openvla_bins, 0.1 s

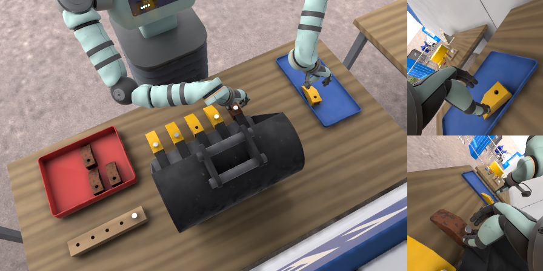R 117 -107 1101, 5 44 90, 89 -42 16, 32, tips 13 17 104, 20 62 106, 5 62 106. L 428 -191 1148, 4 44 90, -97 23 -6, 52, tips 12 -7 105, 17 -71 106, 3 -71 105. Base. Camera 1051, -4 -44 -90

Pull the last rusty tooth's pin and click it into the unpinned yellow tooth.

128 128 129 128 128 128 94 128 130 128 127 126 128 128 126 128 128 128 128 128 128 128 167 128 128 128 128 128 128 128 128 128 128 128 128
